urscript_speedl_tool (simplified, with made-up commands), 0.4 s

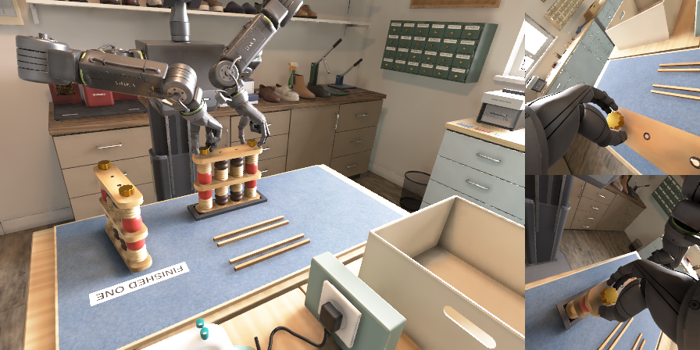R -144 315 769, -5 100 -6, 53 8 85, 36, tips 12 15 104, 20 64 106, 5 64 105, -8 34 56, -18 33 50. L -16 316 846, -7 100 0, -100 -7 4, 36, tips 13 -15 105, 20 -63 105, 6 -63 105, -8 -34 55, -18 -33 50. Base. Camera 526, 2 45 89, 100 -5 0

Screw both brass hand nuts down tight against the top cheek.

right: speedl(in_tool([-0.001, 0.000, 0.001, -0.01, -0.10, -1.27]), a=5)
right: rq_move(140)
right: set_thumb([0.000, 0.000, 0.000])
right: set_index([0.000, 0.000, 0.000])
right: set_middle([0.000, 0.000, 0.000])
right: set_ring([0.000, 0.000, 0.000])
right: set_little([0.000, 0.000, 0.000])
left: speedl(in_tool([0.000, 0.001, -0.002, -0.01, 0.08, -1.27]), a=5)
left: rq_move(142)
left: set_thumb([0.000, 0.000, 0.000])
left: set_index([0.000, 0.000, 0.000])
left: set_middle([0.000, 0.000, 0.000])
left: set_ring([0.000, 0.000, 0.000])
left: set_little([0.000, 0.000, 0.000])
set_base([0.000, 0.000, 0.000])
